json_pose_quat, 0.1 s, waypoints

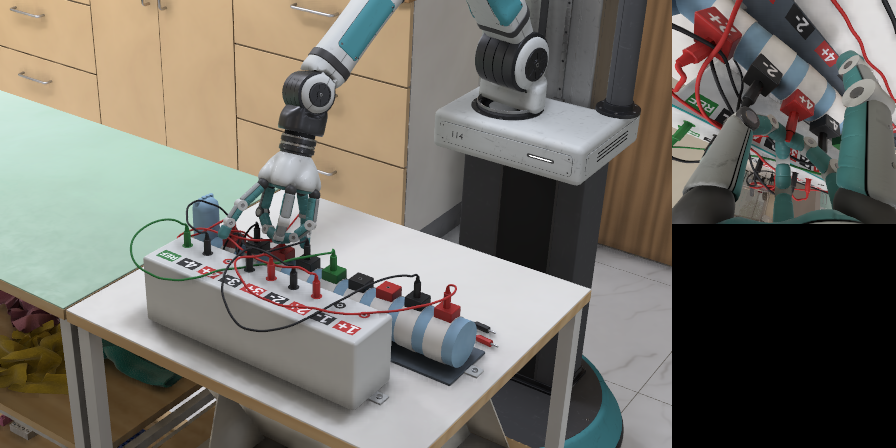R 702 -79 114, 44 7 -90, 19 97 16, 0, tips 0 -6 132, 90 -29 144, 4 5 134, -6 6 135, -90 -29 145. Base. Camera 1972 957 1006, -72 -52 -46, -59 81 1
{"arm": {"position": [0.702, -0.079, 0.114], "rotation": [0.219, 0.110, 0.968, 0.059], "gripper": 0.000, "thumb": [0.000, -0.006, 0.132], "index": [0.090, -0.029, 0.144], "middle": [0.004, 0.005, 0.134], "ring": [-0.006, 0.006, 0.135], "little": [-0.090, -0.029, 0.145]}, "base": [0.000, 0.000, 0.000]}

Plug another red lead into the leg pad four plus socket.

{"arm": {"position": [0.699, -0.078, 0.097], "rotation": [0.212, 0.111, 0.969, 0.064], "thumb": [0.000, 0.003, 0.126], "index": [0.089, -0.029, 0.145], "middle": [-0.002, -0.002, 0.129], "ring": [0.002, -0.002, 0.128], "little": [-0.089, -0.030, 0.145]}}
